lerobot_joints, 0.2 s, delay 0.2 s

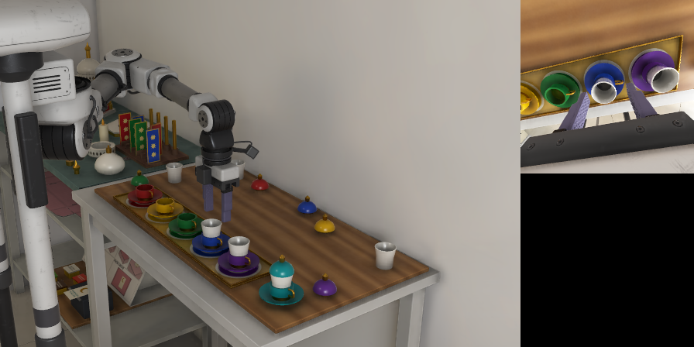R joints -48 98 91 138 85 83 91, 541 -116 869, -1 0 -100, 0 -100 0, 62. Torso joints 599. Base. Camera -272 -1380 1555, 55 75 -37, 81 -59 1
{"j1.pos": -48.2, "j2.pos": 98.2, "j3.pos": 90.6, "j4.pos": 137.9, "j5.pos": 84.5, "j6.pos": 83.5, "j7.pos": 90.6, "grip.pos": 56, "t1.pos": 598.6, "forward.pos": 0.0, "left.pos": 0.0, "turn_left.pos": 0.0}

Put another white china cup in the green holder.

{"j1.pos": -34.3, "j2.pos": 98.9, "j3.pos": 90.3, "j4.pos": 121.7, "j5.pos": 82.3, "j6.pos": 85.0, "j7.pos": 92.9, "grip.pos": 56, "t1.pos": 598.5, "forward.pos": -0.2, "left.pos": 0.2, "turn_left.pos": 0.0}
